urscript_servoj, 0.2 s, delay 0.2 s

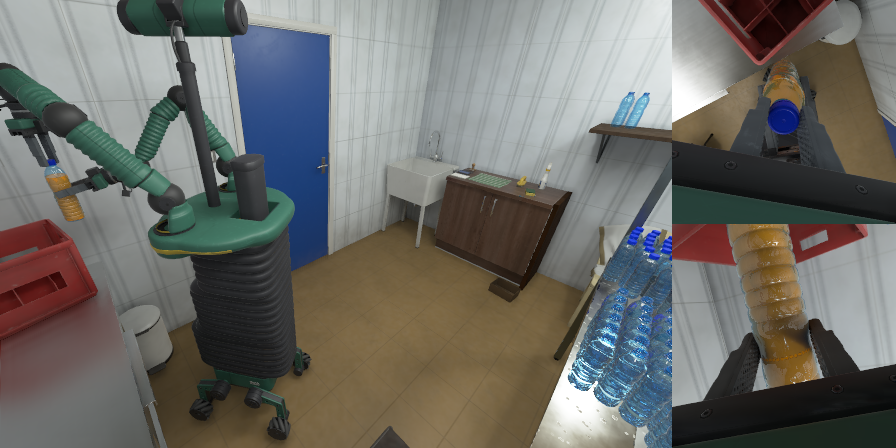R joints -26 19 21 128 13 -44 -15, 504 194 490, 77 59 -25, -61 79 0, 52. L joints 41 34 75 64 -34 104 -144, 506 195 601, 0 0 -100, 23 -97 0, 30. Torso joints 860. Base. Camera -649 940 891, 16 -87 -47, -98 -19 2
servoj([-0.4477, 0.3391, 0.3670, 2.2306, 0.2331, -0.7606, -0.2557]) # right
rq_move(136) # right
servoj([0.7071, 0.5909, 1.3117, 1.1128, -0.5883, 1.8088, -2.5174]) # left
rq_move(185) # left
set_torso([0.860])
set_base([0.000, 0.000, 0.0000])

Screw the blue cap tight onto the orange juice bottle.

servoj([-0.4552, 0.3368, 0.3681, 2.2378, 0.2471, -0.7759, -0.2605]) # right
rq_move(153) # right
servoj([0.7216, 0.5821, 1.3176, 1.1233, -0.5829, 1.8051, -2.5165]) # left
rq_move(252) # left
set_base([0.018, 0.001, -0.0267])
